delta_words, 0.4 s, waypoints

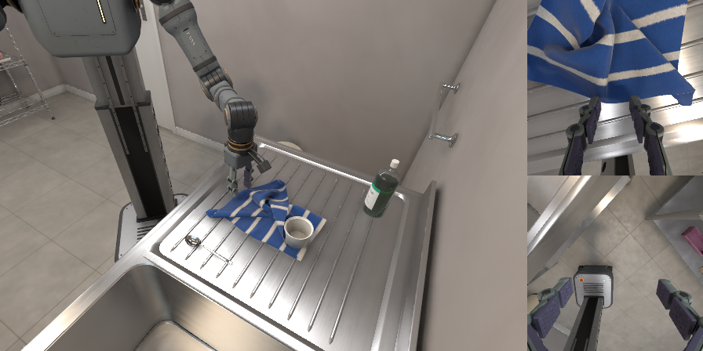R -540 400 278, 0 100 0, -96 0 -28, 106. L -37 564 582, 0 100 0, -69 0 -72, 40. Camera 601, 3 67 75, 100 -5 0

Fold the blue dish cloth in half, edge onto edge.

R right 0 tipaway 0 L left 1 down 17
